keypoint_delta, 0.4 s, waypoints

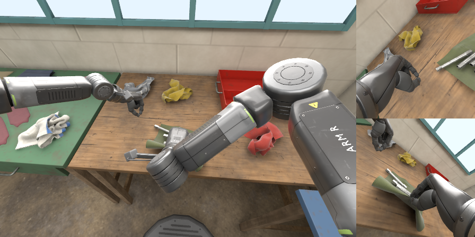R -7 471 284, 6 96 29, 19 -29 94, 0, tips 16 34 124, 21 46 124, 5 44 124, -13 58 120, -27 49 109. L -180 494 465, 10 99 -12, -47 -6 -88, 0, tips 16 -38 122, 17 -54 123, 6 -43 72, -10 -41 64, -21 -39 58. Base. Head 4 46. Camera 1374, 0 75 66, 100 0 0

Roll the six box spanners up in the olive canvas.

R495510474511480555510471551t502520493i499489495m500497498r500501500l500500500 L517523503510496491509497491t500496500i500504500m500500502r500500501l500500501 B500500500 E500500
